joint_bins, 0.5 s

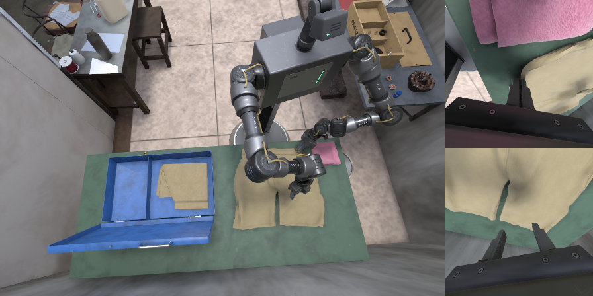R joints 94 14 -112 101 -71 -19 161, 555 -125 189, 31 -6 -95, -24 96 -14, 55. L joints 52 29 -106 121 -37 -51 32, 307 57 33, 18 -41 -89, 83 -42 36, 2. Torso joints 832. Base. Camera 605 -498 1333, -33 8 -94, 31 95 -3

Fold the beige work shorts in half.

94 78 130 32 141 117 144 128 148 114 126 116 91 171 131 0 128 128 128 128
